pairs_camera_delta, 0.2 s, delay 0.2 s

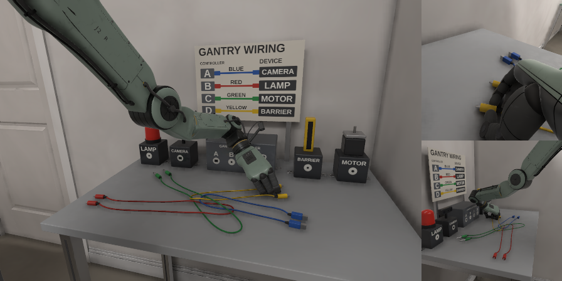R 212 162 826, 53 80 29, 9 28 -95, 1, tips 23 39 128, 25 67 130, 8 53 87, -14 49 77. Base. Camera 398, -3 -96 -29

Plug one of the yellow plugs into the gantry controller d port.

position x=-1 y=-10 z=-4 rotation rx=-0.2 ry=+0.0 rz=+0.0 grip=-1 thumb thumb_x=+0 thumb_y=+10 thumb_z=-3 index index_x=+1 index_y=-7 index_z=-3 middle middle_x=+0 middle_y=+0 middle_z=-6 ring ring_x=+0 ring_y=+0 ring_z=-4 | base forward=+0 left=+0 turn_left=+0.0
